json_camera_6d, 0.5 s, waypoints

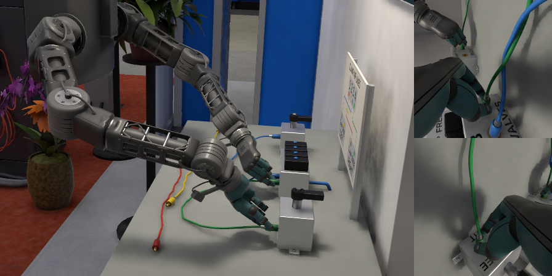R 144 207 1317, 74 64 -18, 3 23 97, 3, tips 15 34 124, 17 58 125, 7 45 62, -10 43 55. L 182 120 1568, 77 64 9, 19 -35 92, 2, tips 15 -35 124, 17 -59 125, 6 -45 62, -10 -43 56. Base. Camera 1518, 3 -94 -33
{"right": {"position": [0.144, 0.207, 1.317], "rotation": [-0.668, 0.728, -0.152, 0.034, 0.234, 0.972], "gripper": 0.003, "thumb": [0.015, 0.034, 0.124], "index": [0.017, 0.058, 0.125], "middle": [0.007, 0.045, 0.062], "ring": [-0.010, 0.043, 0.055]}, "left": {"position": [0.182, 0.120, 1.568], "rotation": [-0.616, 0.685, 0.389, 0.187, -0.353, 0.917], "gripper": 0.002, "thumb": [0.015, -0.035, 0.124], "index": [0.017, -0.059, 0.125], "middle": [0.006, -0.045, 0.062], "ring": [-0.010, -0.043, 0.056]}, "base": [0.000, 0.000, 0.000]}

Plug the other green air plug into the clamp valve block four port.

{"right": {"position": [0.142, 0.209, 1.317], "rotation": [-0.669, 0.727, -0.153, 0.033, 0.235, 0.972], "gripper": 0.000, "thumb": [0.017, 0.045, 0.120], "index": [0.018, 0.046, 0.121], "middle": [0.007, 0.045, 0.063], "ring": [-0.010, 0.044, 0.056]}, "left": {"position": [0.181, 0.120, 1.567], "rotation": [-0.617, 0.684, 0.390, 0.188, -0.353, 0.917], "gripper": 0.000, "thumb": [0.018, -0.052, 0.118], "index": [0.019, -0.043, 0.119], "middle": [0.006, -0.045, 0.062], "ring": [-0.010, -0.044, 0.056]}, "base": [0.000, 0.000, 0.000]}
